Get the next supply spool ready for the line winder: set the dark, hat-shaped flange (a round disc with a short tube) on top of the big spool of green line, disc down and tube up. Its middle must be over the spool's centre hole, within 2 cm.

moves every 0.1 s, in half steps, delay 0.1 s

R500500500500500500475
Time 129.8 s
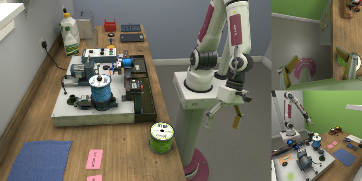C537 R591663400483591462408471472144

R490496501498502500500
R476492504496504502460
R456486508494506502460
R441482509492508503460
R429476512490512505460
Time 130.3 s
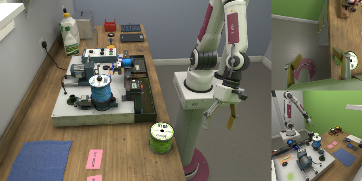C537 R584660401481590460408469476102

R421472513488516505460
R411468517486518505460
R403466518484520503481
R399466520484524503500
R395464521484526503500
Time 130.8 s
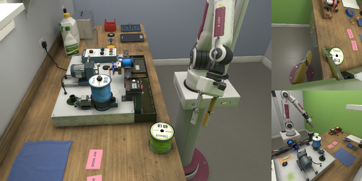C537 R563654405473584454406466493044

R392462523482530501500
R390460525480532500500
R388460529478536498500
R388460529476538496500
R386458531473540492500
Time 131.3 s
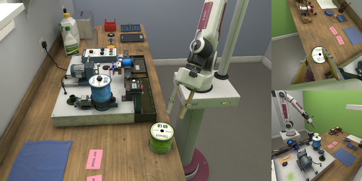C537 R535645411461576448408471526044

R384458532471542490500
R385456536471542490500
R385458536471540490500
R385458538471538492500
R383458540471534494500
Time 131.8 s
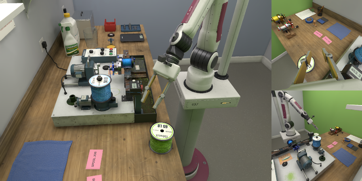C537 R508636419451568445420489559044

R383460542474530496500
R383462544476526498500
R385464544480522500500
R387466545484518501500
R391470547488514503500
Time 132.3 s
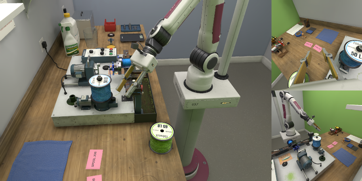C537 R484629428443560444430501572044

R394474549490510503500
R396480551492508503500
R398484553494506502500
R402490556
R404496558498504500500
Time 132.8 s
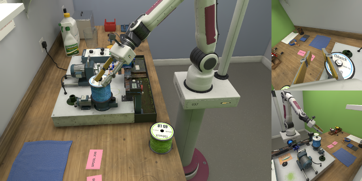C537 R460625440439556444434505575044

R409506560
R415512559500502498500
R421520561502500496500
R427526560503500494500
R433534560505500494500
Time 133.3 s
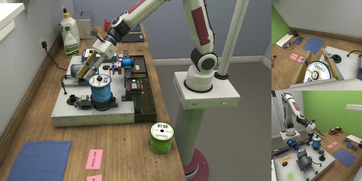C537 R440628454441558444435506575044

R438540557508498495500
R446546555510496495500
R456550552511494493500
R466554547513492493500
R473558542513492493500
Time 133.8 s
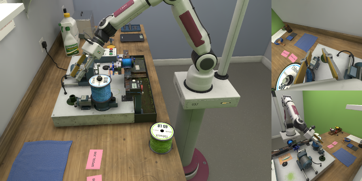C537 R427641467448567447431504572044

R481556536514492495500
R488552527512492495500
R495540518510492495500
R499530512508494497500
R500514506
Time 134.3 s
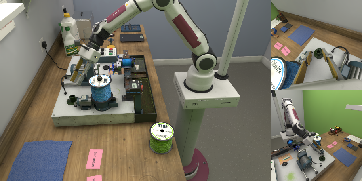C537 R425650472453572449427501568044

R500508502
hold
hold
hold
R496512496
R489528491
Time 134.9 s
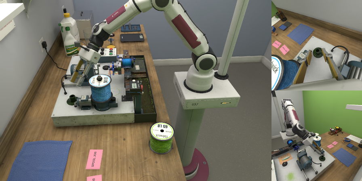C537 R425652472453573450427500568044

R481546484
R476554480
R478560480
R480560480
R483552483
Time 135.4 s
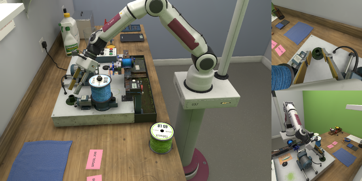C537 R420664468453573450427500568044

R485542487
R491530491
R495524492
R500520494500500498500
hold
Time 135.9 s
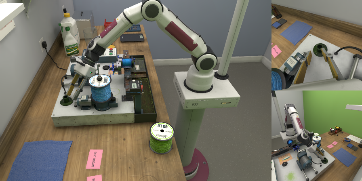C537 R418670466452572450427499569044

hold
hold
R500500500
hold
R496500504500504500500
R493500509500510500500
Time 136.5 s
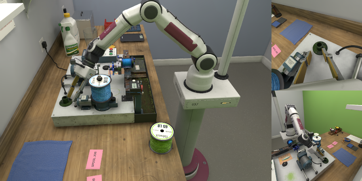C537 R418671466453573450427500568044

R487500509500514500500
R484500505500514500500
R480500496502512500500
R475500486502510500500
R474500480
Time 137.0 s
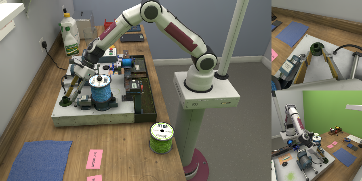C537 R414671466449573455434500575044

R476502480500504500500
R483500483
R487500489
R494500495
hold
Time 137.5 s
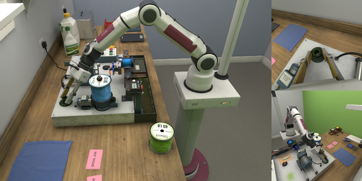C537 R410671463448573456436500577044

hold
hold
R500500500500500500472
hold
hold
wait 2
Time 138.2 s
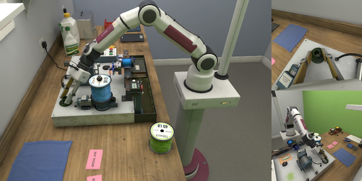C537 R410672462448573456436500577031

hold
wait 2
R502490502
R506476505
R511454509
R515440511
